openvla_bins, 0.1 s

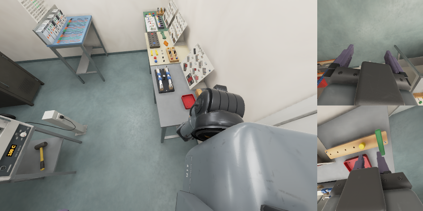R 420 -14 884, 10 41 91, 4 91 -42, 39. L -469 561 489, 0 50 87, 22 -85 48, 94. Base. Head -77 60. Camera 1754, 0 -50 -87

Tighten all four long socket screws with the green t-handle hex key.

134 134 126 129 125 122 106 128 128 128 128 128 128 255 128 128 128 128 128
